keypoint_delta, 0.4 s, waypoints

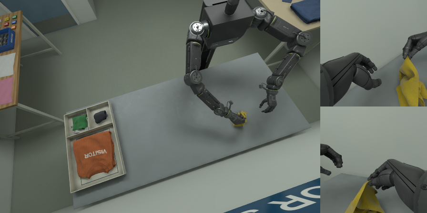R 531 1039 282, 82 55 14, 35 -30 -89, 0, tips 12 34 106, 19 43 106, 3 42 107, -11 38 102, -23 40 92. L 650 1002 340, -25 91 -32, -15 29 95, 24, tips 13 -21 104, 18 -58 106, 3 -58 105, -10 -58 102, -23 -59 92. Base. Camera 1187, -6 93 35, 100 7 0

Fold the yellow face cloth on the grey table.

R487431524486521490487520490t502518494i498491496m501494497r500500500l500500500 L563503541442478524438482514t500500500i500499500m500500500r500500500l499500500 B500500500
